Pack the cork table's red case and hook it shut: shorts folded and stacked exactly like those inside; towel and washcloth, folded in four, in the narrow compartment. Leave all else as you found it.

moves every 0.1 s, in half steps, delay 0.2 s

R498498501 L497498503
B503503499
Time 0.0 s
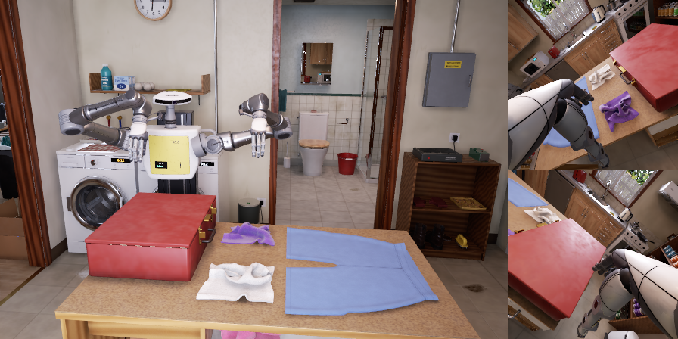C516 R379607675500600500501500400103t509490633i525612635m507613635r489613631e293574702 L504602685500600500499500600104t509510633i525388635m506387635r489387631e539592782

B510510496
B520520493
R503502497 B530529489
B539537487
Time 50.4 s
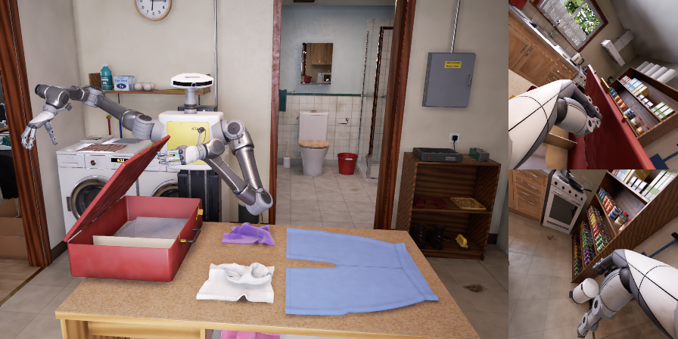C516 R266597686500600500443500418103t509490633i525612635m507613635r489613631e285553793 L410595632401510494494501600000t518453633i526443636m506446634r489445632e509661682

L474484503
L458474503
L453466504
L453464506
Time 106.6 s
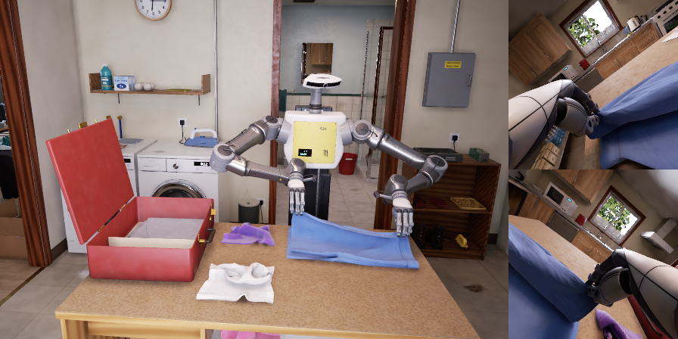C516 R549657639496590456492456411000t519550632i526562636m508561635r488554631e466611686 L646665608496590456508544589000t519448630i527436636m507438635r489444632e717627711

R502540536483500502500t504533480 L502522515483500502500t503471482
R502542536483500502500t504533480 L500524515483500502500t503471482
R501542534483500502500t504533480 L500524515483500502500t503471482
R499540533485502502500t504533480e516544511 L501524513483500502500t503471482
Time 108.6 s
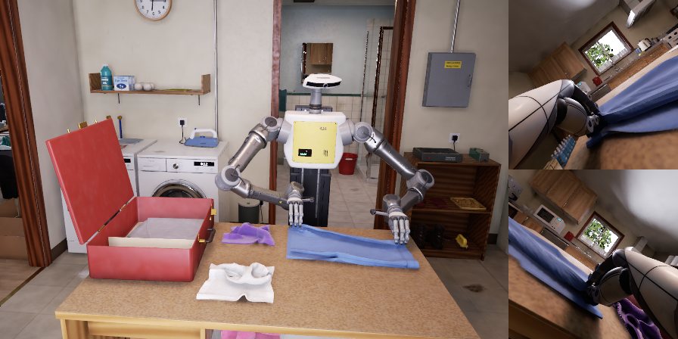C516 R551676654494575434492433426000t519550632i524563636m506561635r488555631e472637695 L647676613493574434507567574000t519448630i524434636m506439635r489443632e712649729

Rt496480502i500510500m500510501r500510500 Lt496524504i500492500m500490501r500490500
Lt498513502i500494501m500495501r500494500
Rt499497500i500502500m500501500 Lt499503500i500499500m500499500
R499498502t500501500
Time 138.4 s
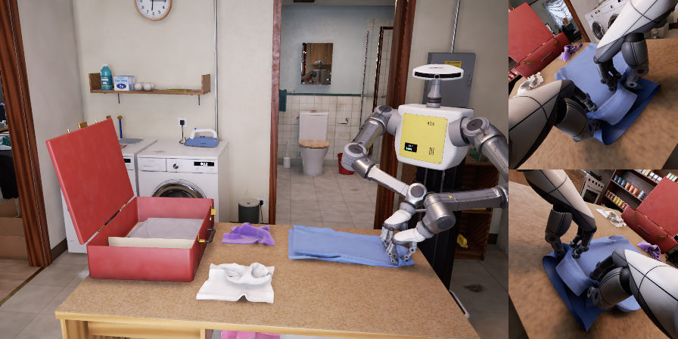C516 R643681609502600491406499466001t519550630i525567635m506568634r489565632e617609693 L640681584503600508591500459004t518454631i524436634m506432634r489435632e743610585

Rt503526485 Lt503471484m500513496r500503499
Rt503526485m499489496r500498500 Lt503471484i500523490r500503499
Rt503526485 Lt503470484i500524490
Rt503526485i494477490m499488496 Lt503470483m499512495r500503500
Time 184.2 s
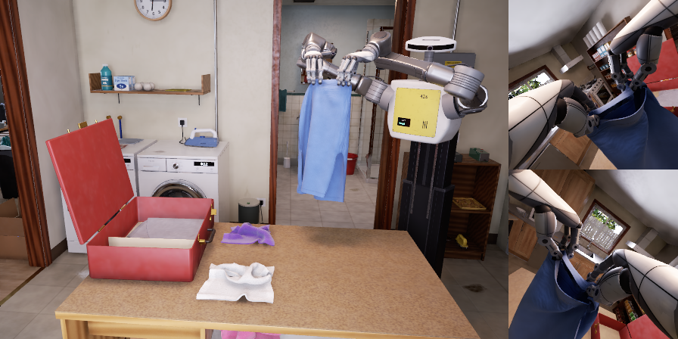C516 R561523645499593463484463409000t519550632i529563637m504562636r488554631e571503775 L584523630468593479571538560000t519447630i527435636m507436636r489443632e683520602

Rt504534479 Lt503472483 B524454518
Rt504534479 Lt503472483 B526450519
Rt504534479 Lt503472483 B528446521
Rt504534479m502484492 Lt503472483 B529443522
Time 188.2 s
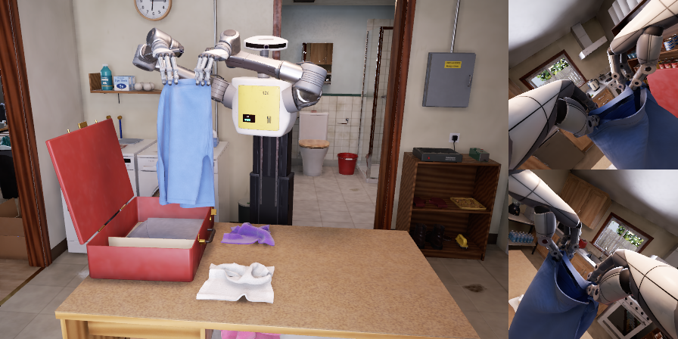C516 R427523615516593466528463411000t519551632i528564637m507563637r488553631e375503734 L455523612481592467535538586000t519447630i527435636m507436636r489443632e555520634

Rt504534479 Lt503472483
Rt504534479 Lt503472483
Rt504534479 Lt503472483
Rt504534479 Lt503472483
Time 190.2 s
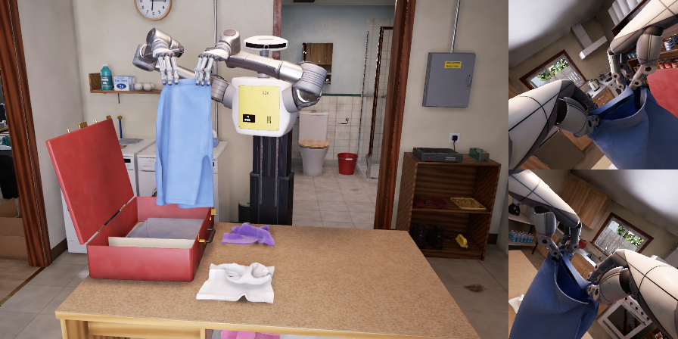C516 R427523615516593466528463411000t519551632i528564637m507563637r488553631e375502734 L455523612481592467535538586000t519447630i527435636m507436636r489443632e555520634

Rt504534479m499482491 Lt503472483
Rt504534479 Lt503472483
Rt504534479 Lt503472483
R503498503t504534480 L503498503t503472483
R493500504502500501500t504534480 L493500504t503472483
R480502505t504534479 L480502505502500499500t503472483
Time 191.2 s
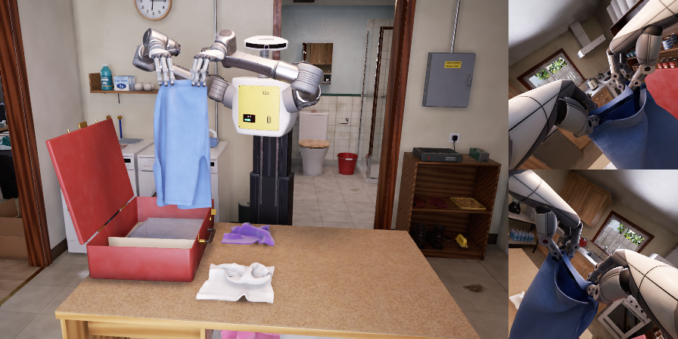C516 R423524616516593468528465411000t519551632i528564637m507563638r488553631e375503735 L450525613482593469535536587000t519447630i527435636m507436636r489443632e551520634

R474500505503500503500t504534479 L472504505t503472483
R474502505504500501500t504534479 L472504505504500499500t503472483
R476504506504500501500t504534479 L474506505t503472483
R476508506504500501500t504534479 L476510506504500499500t503472483
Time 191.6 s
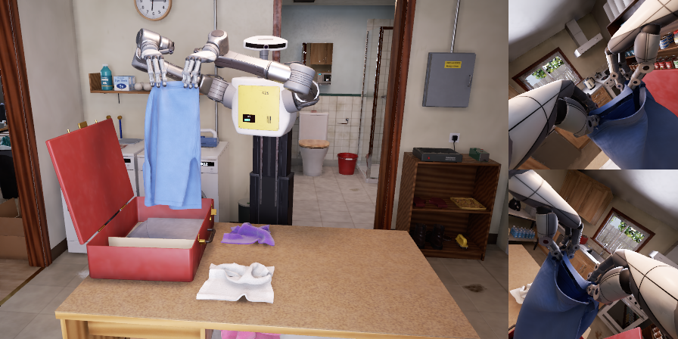C516 R415526617515594471528468410000t519551632i528564637m507563638r488553631e373505737 L443526614483594472536533587000t519447630i527435636m507436636r489443632e543520636

R479514507505500504500t504534479 L482514505504500499500t503472483
R486518505507500504500t504534479 L486518505507500498500t503472483
R493522502509500505500t504534479 L493524504509500496500t503472483
R497524503509500505500t504534479e506500485 L495528503509500496500t503472483e489510501
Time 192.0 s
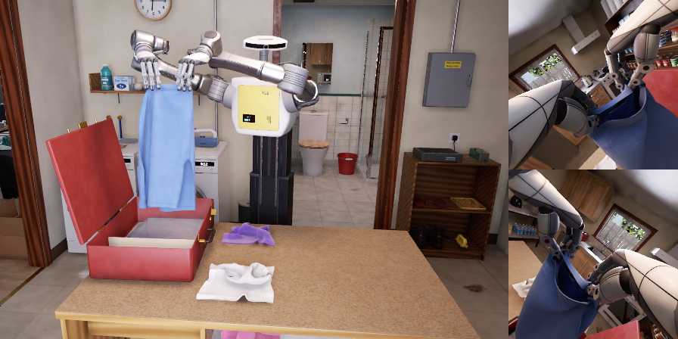C516 R410528618514595474529471409000t519551632i528564637m507563638r488553631e373506738 L438529614484595474536530588000t519447630i527435636m507436636r489443632e539521637

R499528504510500503500t504534479e506500487 L497530503509500498500t503472483
R499526504510500503500t504534479 L497528503509500498500t503472483
R497528503510500503500t504534479 L497528503509500496500t503472483
R495526503509500505500t504534479 L495526503507500496500t503472483
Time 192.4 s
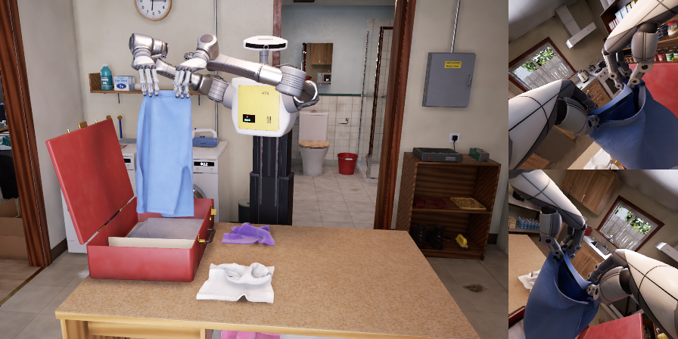C516 R408534618512597480529477407000t519551632i528564637m507563638r488553631e373506736 L436535615486597481537523590000t519447630i527435636m507436636r489443632e537523637

R497518503t504534479 L497518503505500497500t503472483
Rt504534479 Lt503472483
Rt504534479 L505498504t503472483
Rt504534479 Lt503472483
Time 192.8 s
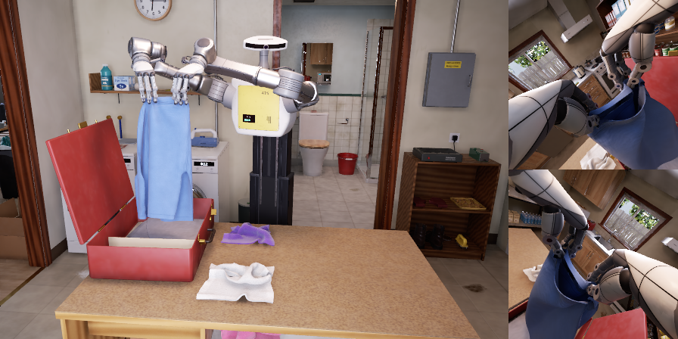C516 R407540618510598485530483406000t519551632i528564637m507563638r488553631e373507735 L434540615489598486538518591000t519447630i527435636m507436636r489443632e535525637

Rt504534479 Lt503472483
Rt504534479 Lt503472483
R504496501t504534479 L504498501t503472483
R508496502t504534479 L506498500t503472483
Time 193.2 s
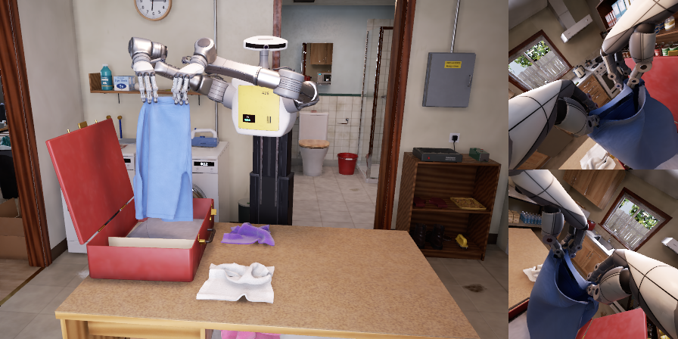C516 R407539618510598485530483406000t519551632i528564637m507563638r488553631e373507735 L435540615488598486538518591000t519447630i527435636m507436636r489443632e535525637

Rt504534479 Lt503472483
R508496502t504534479 Lt503472483
Rt504534479 Lt503472483
Rt504534479 Lt503472483
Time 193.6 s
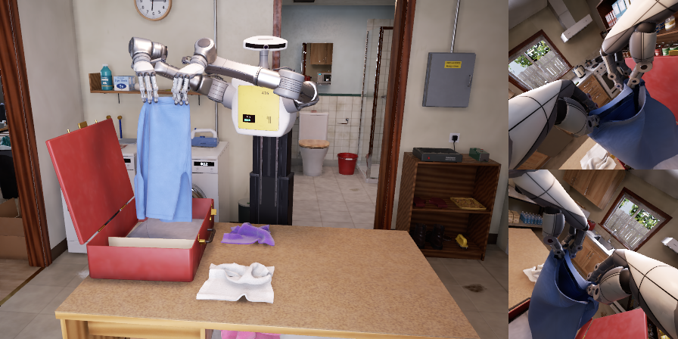C516 R408539618510598485529483406000t519551632i528564637m507563638r488553631e373507735 L435540615488598486538518591000t519447630i527435636m507436636r489443632e535525637

Rt504534479 Lt503472483
Rt504534479 Lt503472483
Rt504534479 Lt503472483
Rt504534479 Lt503472483
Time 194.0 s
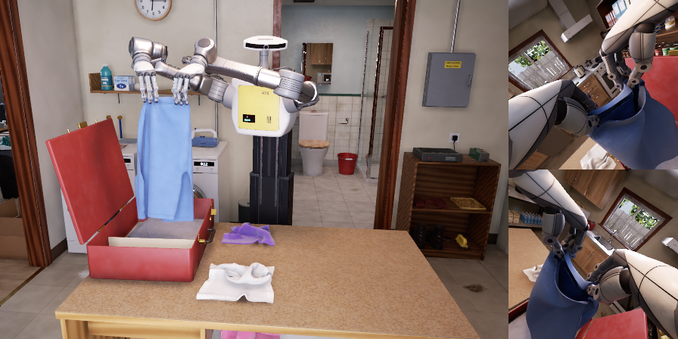C516 R408539618510598485529483406000t519551632i528564637m507563638r488553631e373507735 L435540615489598486538518591000t519447630i527435636m507436636r489443632e535525637

Rt504534479 Lt503472483
Rt504534479 Lt503472483
Rt504534479 Lt503472483
Rt504534479 Lt503472483
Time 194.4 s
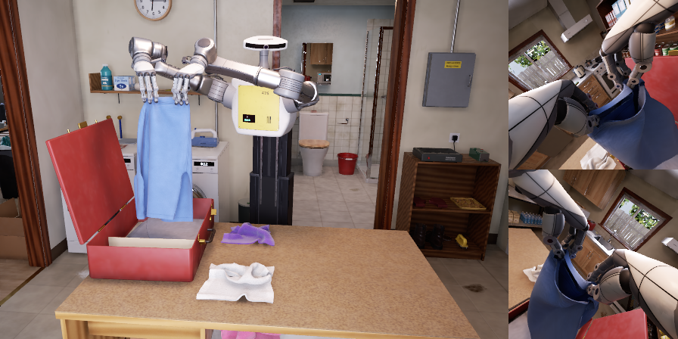C516 R408539618510598485529483406000t519551632i528564637m507563638r488553631e373507735 L435540615489598486538518591000t519447630i527435636m507436636r489443632e535525637

Rt504534479 Lt503472483
Rt504534479 Lt503472483
Rt504534479 Lt503472483
R502504499502500501500t504534479 L502504499t503472483
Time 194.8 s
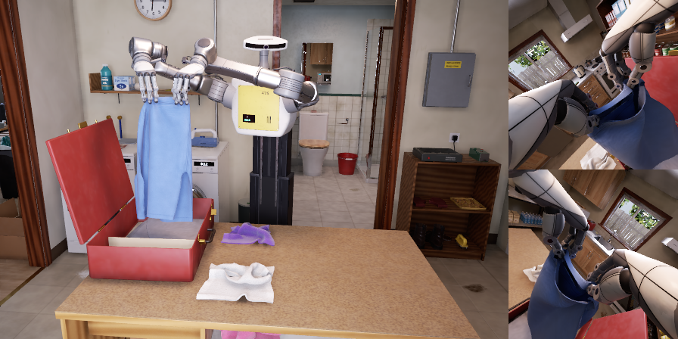C516 R408539618510598485529483406000t519551632i528564637m507564638r488553631e373507735 L435540615489598486538518591000t519447630i527435636m507436636r489443632e535525637

R502514492t504534479 L502514492502500499500t503472483
R502522486502500501500t504534479 L502524486t503472483
R500526484502500501500t504534479 L502526484502502499500t503472483
R500524484502500501500t504534479 L502526484502502501500t503472483
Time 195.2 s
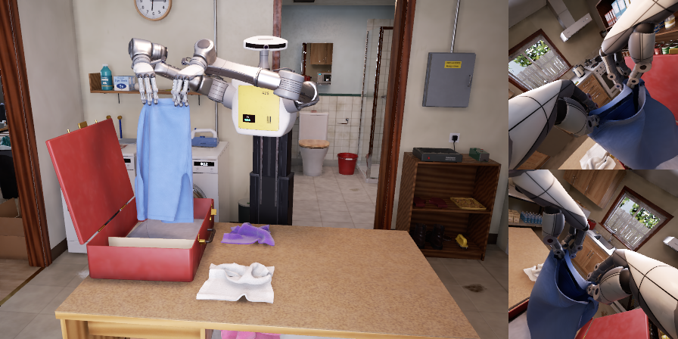C516 R407541617510598486529483406000t519551632i528564637m507564638r488553631e374507734 L435542614489598487538517591000t519447630i527435636m507436636r489443632e535526637

R500522485502500501500t504534479 L502524486502500501500t503472483
R501524488502500501500t504534479 L502526486502500499500t503472483
R501526488502500501500t504534479 L501526488502500499500t503472483
R499526487503500503500t504534479 L501526488502500499500t503472483
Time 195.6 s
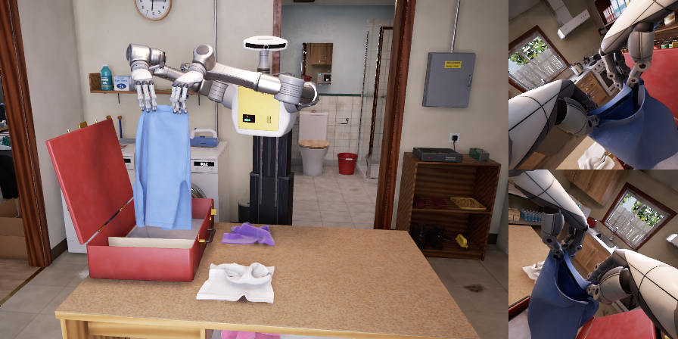C516 R407548613510599488530485406000t519551632i528564637m507564638r488553631e374510729 L434549610490599489538514591000t519447630i527435636m507436636r489443632e535531636

R501526488503500503500t504534479 L501526488504500499500t503472483
R503528490504500501500t504534479e509508475 L503528488504500499500t503472483e498512499
R504526495504500501500t504534479 L504526495504500499500t503472483
R505520504505500504500t504534479 L505522504504500499500t503472483
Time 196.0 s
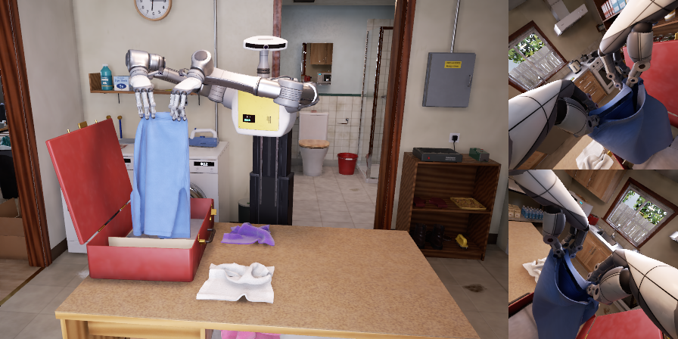C516 R406554610509599490530488405000t519551632i528564637m507564638r488553631e375513726 L434555607491599492539511591000t519447630i527435636m507436636r489443632e535534636

R505518512505500504500t504534479 L505518512504500499500t503472483
R505512518504500501500t504534479 L505514518504500499500t503472483
R506510524504500501500t504534479 L506512522t503472483
R507510527506500502500t504534479 L507512527505500497500t503472483
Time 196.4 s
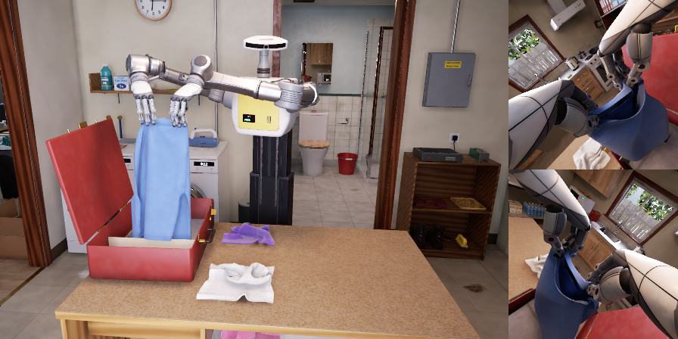C516 R406559612508599494530492405000t519551632i528564637m507564638r488553631e375513725 L434560608492599495539508592000t519447630i527435636m507436636r489443632e535536636

R507510527t504534479 L507512527505500497500t503472483
R507510527505500504500t504534479 L507512527505500497500t503472483
R507512527507500504500t504534479 L507512527507500498500t503472483
R507512527508500502500t504534479 L507514529507500496500t503472483
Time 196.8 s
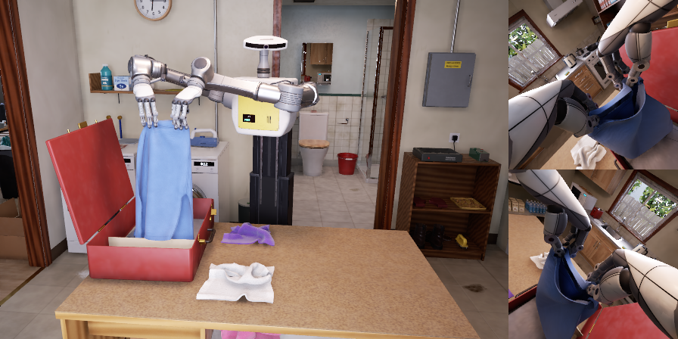C516 R407562617507600497530495405000t519551632i528565637m507564638r488553631e374513729 L434563614493600497539505592000t519447630i527435636m507436636r489443632e535537635

R507514529508500502500t504534479 L507514529507500496500t503472483
R506514531508500502500t504534479 L507516529507500496500t503472483
R508514531508500502500t504534479 L507514529507500498500t503472483
R508514529508500502500t504534479 L508514529507500498500t503472483
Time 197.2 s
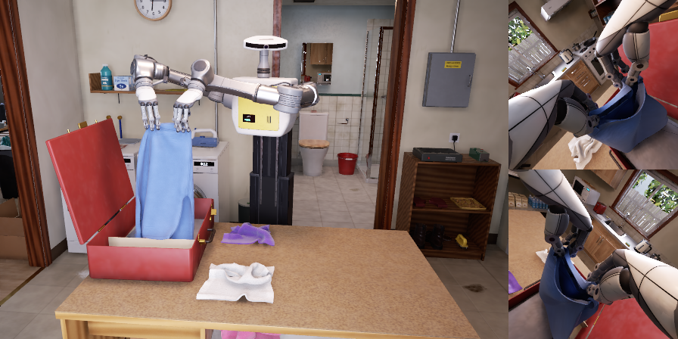C516 R407565622505600501530500404000t519551632i528565637m507564638r488553631e373513730 L435566619495600502539500592000t519447630i527435636m507437636r489443632e535539636

R508514529508500502500t504534479 L508516529507500496500t503472483
R507516529509500505500t504534479e501496502 L508516529509500496500t503472483
R507516529509500505500t504534479e502496501 L507516529507500498500t503472483e496506501
R507516527508500502500t504534479 L507516529507500498500t503472483
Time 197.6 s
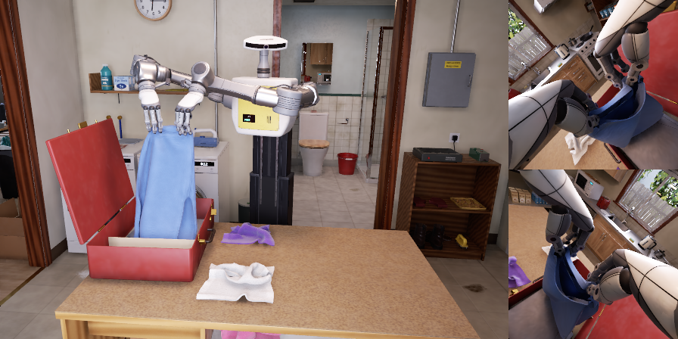C516 R408569628503600507529506405000t519551632i528565637m507564638r488553631e372513733 L436570625498600508539494592000t519447630i527435636m507437636r489443632e534542636

R507516527506498502500t504534479 L507516527507500498500t503472483
R505518526506498502500t504534479 L507518527507500498500t503472483
R505516526508500502500t504534479 L506518524505500497500t503472483
R508518525508500502500t504534479 L506518524505500495500t503472483
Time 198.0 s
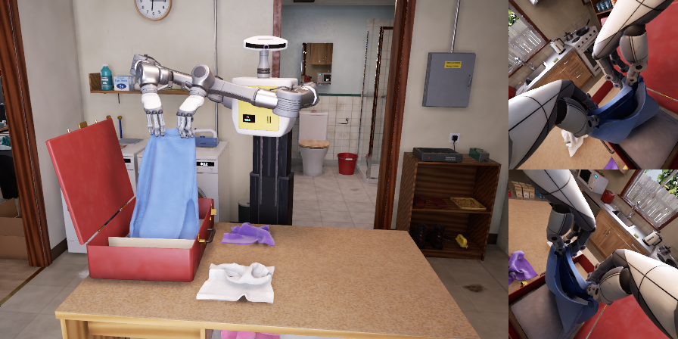C516 R409573634502599512530511405000t519551632i529565637m507564638r488553631e371513735 L437574631499599512539489592000t519447630i527435636m507437636r489443632e534543636

R508518525506500502500t504534479 L508518525507500496500t503472483
R508518525505500504500t504534479 L508518525507500498500t503472483
R506516524507500504500t504534479 L508518525505500497500t503472483
R506518524508500502500t504534479 L508518525505500497500t503472483
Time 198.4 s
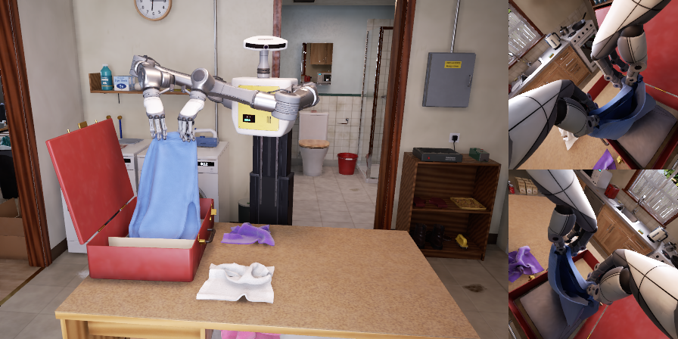C516 R410577639501599516529515406000t519551632i528565637m507564638r488553631e370513737 L437578636501599517538484591000t519447630i527435636m507437636r489443632e533546636

R506518524506500502500t504534479 L508520525507500498500t503472483
R505518526506500502500t504534479 L506520524507500498500t503472483
R505518526506500502500t504534479 L506518524507500498500t503472483
R506518524508500502500t504534479e501500498 L506518524505500497500t503472483
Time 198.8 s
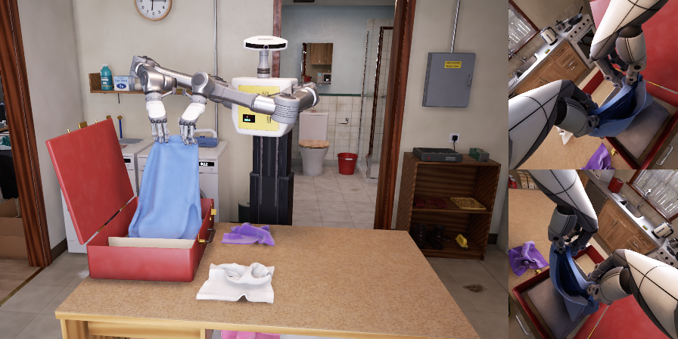C516 R410581644499598520529520406000t519551632i529565637m507564638r488553631e369514738 L438582641503598521538480590000t519447630i527435636m507437636r489443632e532549637

R508518525t504534479e501500496 L508518525505500497500t503472483
R507512519505500504500t504534479 L507514519t503472483
Rt504534479 L506506510502500499500t503472483
Rt504534479 Lt503472483
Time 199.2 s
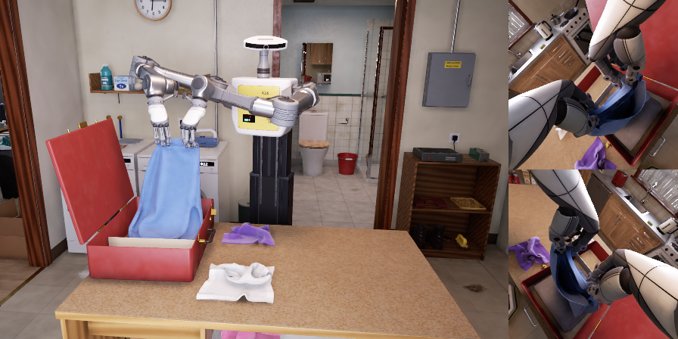C516 R411585648498597524529524407000t519551632i529565637m507564638r488553631e369514739 L438586645504597524538476590000t519447630i527435636m507437636r489443632e532552637

Rt504534479 L504496501t503472483
Rt504534479 Lt503472483
Rt504534479 Lt503472483
Rt504534479 Lt503472483
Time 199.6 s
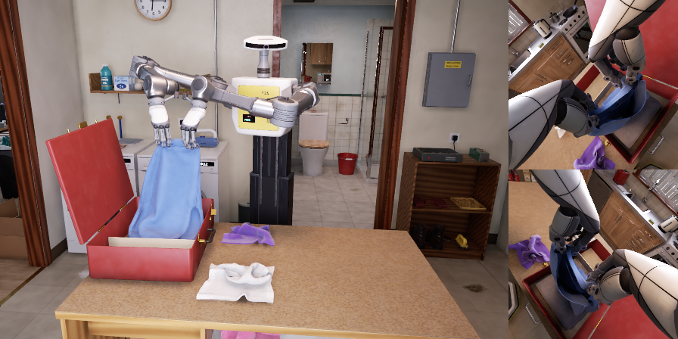C516 R411585648498597525528525407000t519551632i528565637m507564638r488553631e369514739 L438586645505597525538475589000t519447630i527435636m507437636r489443632e532552637

Rt504534479 Lt503472483
Rt504534479 Lt503472483
R501498502t504534479 Lt503472483
Rt504534479 Lt503472483
Rt504534479 Lt503472483
Rt504534479 Lt503472483
Rt504534479 Lt503472483
R502490499498500499500t504534479 L505492497499500502500t503472483
R500474484494498498500t504534479 L504476485495500503500t503472483
R500458471488498497500t504534479 L502460471488500505500t503472483
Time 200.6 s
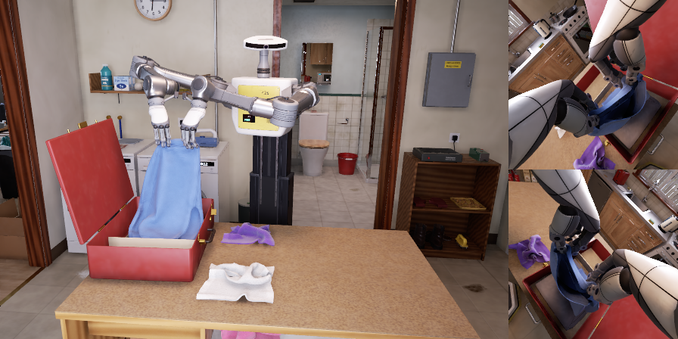C516 R411585649498597525528524407000t519551632i529565637m507564638r488553631e369514739 L438586645505597524538476589000t519447630i527435636m507437636r489443632e532552637

R499450465487500496500t504534479 L502450463486500506500t503472483
R499448465487500496500t504534479 L504450464486500506500t503472483
R499450465487500496500t504534479 L504450464488500505500t503472483
R499450466487500496500t504534479 L502450463488500505500t503472483
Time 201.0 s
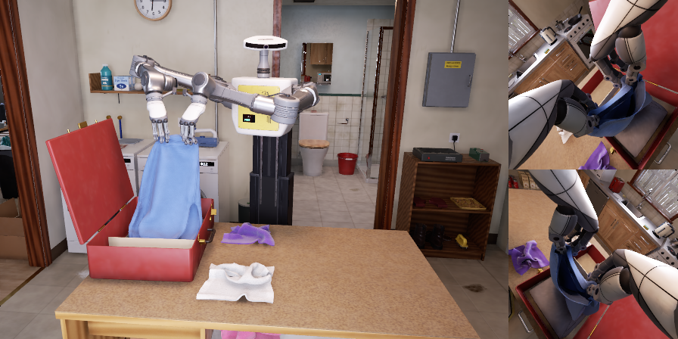C516 R410578642500598518529517406000t519551632i528565637m507564638r488553631e369513739 L438579639501598517539483591000t519447630i527435636m507437636r489443632e533546636

R497450466487500496500t504534479 L502450463486500505500t503472483e507468496
R499450466487500496500t504534479 L501450465486500506500t503472483e507470498
R499448466485500496500t504534479i492470486 L503450468486500506500t503472483e504472499
R500448469485500496500t504534479 L504448470488498507500t503472483e509474498
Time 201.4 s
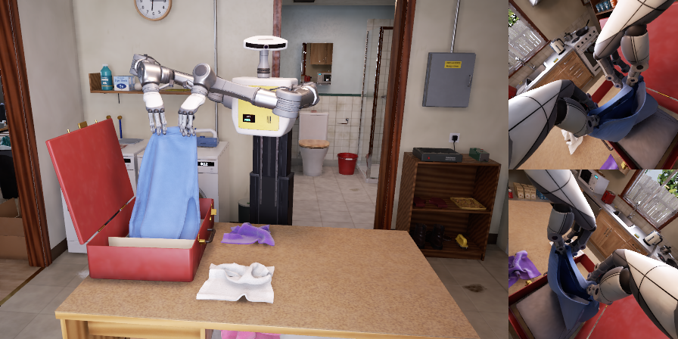C516 R410568634503600509530507405000t519552632i529565637m507564638r488553631e370512737 L437569631498600509539493592000t519447630i527435636m507437636r489443632e535540636

R501446473486498498500t504534479e509490490 L505448474488500505500t503472483
R502444478488500499500t504534479 L504446478488500505500t503472483
R501440482488500497500t504534479 L503442480488500505500t503472483
R502444484488500497500t504534479 L505444483488500505500t503472483
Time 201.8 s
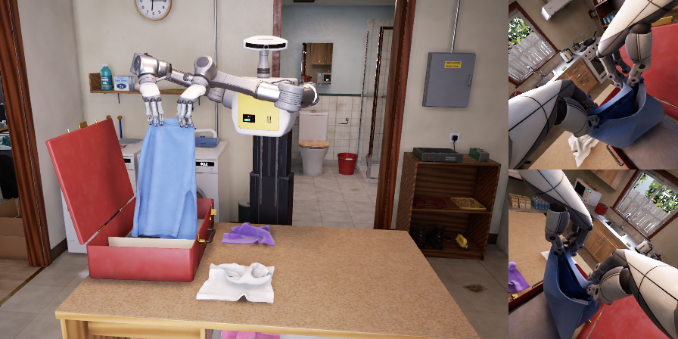C516 R409558627506600499530497405000t519552632i527565637m507564638r488553631e372509737 L437559624494600500539502592000t519447630i527435636m507437636r489443632e536534636

R502442484488500497500t504534479 L505444483488500505500t503472483
R503442482487500496500t504534479 L507444483488500505500t503472483
R504442485487500496500t504534479 L509442484488500507500t503472483
R508444488488500497500t504534479 L510444486488500505500t503472483
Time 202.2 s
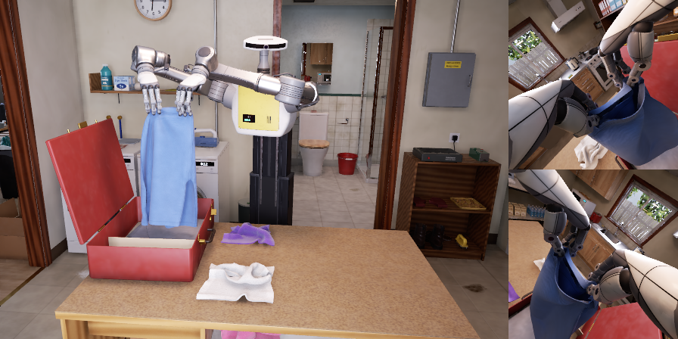C516 R409547623509599491530489405000t519552632i527565637m507564638r488553631e372508736 L437548620491599492539511592000t519447630i527435636m507437636r489443632e537529636

R511444491488500497500t504534479e508486494 L513444491488500505500t503472483
R514444494487500496500t504533479 L516444494488498505500t503472483
R518442497487500496500t504533479 L519446497488500507500t503472483
R519444499487500496500t504533479 L519446497488500505500t503472483
